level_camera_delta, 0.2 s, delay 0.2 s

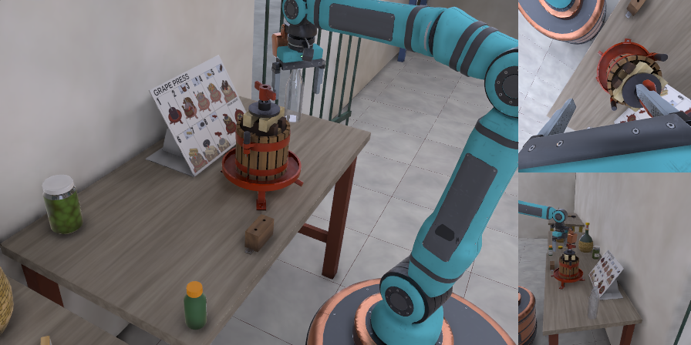R 121 534 1216, 0 100 0, -93 0 -36, 110. Camera 837, 2 55 84, 100 -4 0

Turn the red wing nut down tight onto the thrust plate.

R434501517499484500500
